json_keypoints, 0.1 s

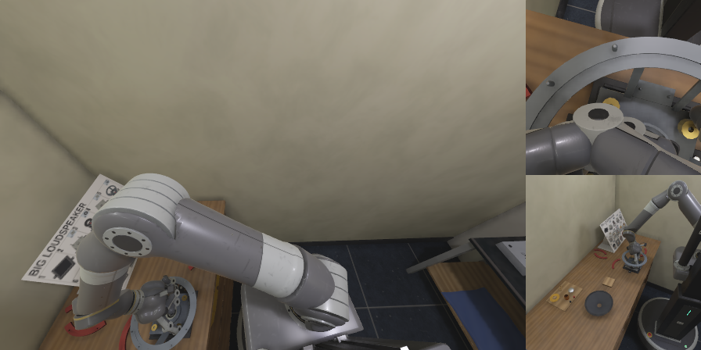R 160 419 64, 5 -41 -91, -100 -5 -3, 36, tips 0 30 123, 30 -53 61, 0 89 177, -30 -55 58. Base. Camera 14 138 866, 64 -13 -75, -20 -98 0
{"arm": {"points": [154.6, 468.5, 173.4, 187.8, 420.7, 64.8, 132.3, 417.7, 63.4], "thumb": [0.0, 30.0, 122.8], "index": [30.3, -53.4, 60.6], "middle": [0.0, 88.9, 177.1], "ring": [-30.3, -55.0, 57.9]}, "base": [0.0, 0.0, 0.000]}

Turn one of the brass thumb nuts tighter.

{"arm": {"points": [167.5, 480.8, 172.6, 197.2, 433.9, 63.5, 148.9, 433.8, 61.1], "thumb": [0.0, 30.0, 122.1], "index": [30.3, -52.2, 60.3], "middle": [0.0, 69.4, 182.3], "ring": [-30.3, -53.7, 57.5]}, "base": [0.1, 0.0, 0.000]}
